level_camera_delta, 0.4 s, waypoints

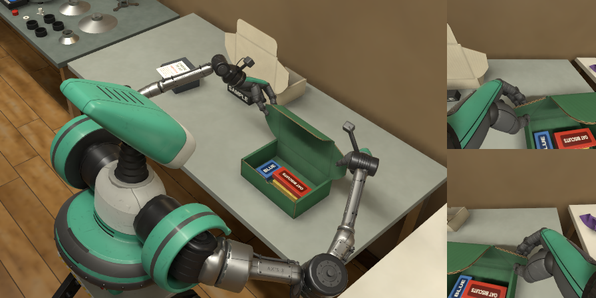R 360 1101 1138, -43 75 50, 84 14 52, 11, tips 15 33 125, 24 58 126, 7 62 126, -10 40 66, -21 39 60. L 157 1099 1379, 41 75 -52, -67 -14 -73, 16, tips 15 -33 124, 24 -61 125, 6 -67 125, -10 -41 66, -21 -40 59. Base. Camera 2066, 1 68 73, 100 -1 0

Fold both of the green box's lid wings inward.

R499500500500500500492t500508500i499498500m500501500r500500499l501500499 L500500500500500500495t499494500i500499500m500500500r500500499l499500500 B500500500
